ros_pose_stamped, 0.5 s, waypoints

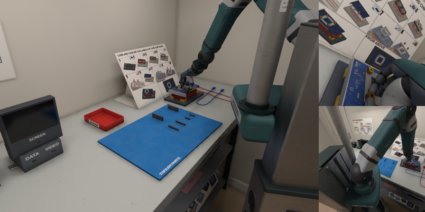R 494 371 67, 1 1 -100, 78 63 1, 2, tips 16 34 107, 20 57 110, 7 44 70. Base. Camera -591 344 478, 89 14 -43, 16 -99 2
pose: {position: {x: 0.4939, y: 0.3710, z: 0.0665}, orientation: {x: 0.430, y: 0.903, z: 0.004, w: 0.002}}
gripper: {position: 0.0016}
thumb: {thumb_x: 0.0159, thumb_y: 0.0339, thumb_z: 0.1070}
index: {index_x: 0.0199, index_y: 0.0569, index_z: 0.1095}
middle: {middle_x: 0.0065, middle_y: 0.0441, middle_z: 0.0702}
base: {forward: 0.0000, left: 0.0000, turn_left: 0.000}

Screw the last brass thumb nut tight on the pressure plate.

pose: {position: {x: 0.4940, y: 0.3709, z: 0.0661}, orientation: {x: 0.430, y: 0.903, z: -0.002, w: 0.001}}
gripper: {position: 0.0062}
thumb: {thumb_x: 0.0167, thumb_y: 0.0312, thumb_z: 0.1066}
index: {index_x: 0.0203, index_y: 0.0613, index_z: 0.1091}
middle: {middle_x: 0.0065, middle_y: 0.0441, middle_z: 0.0695}
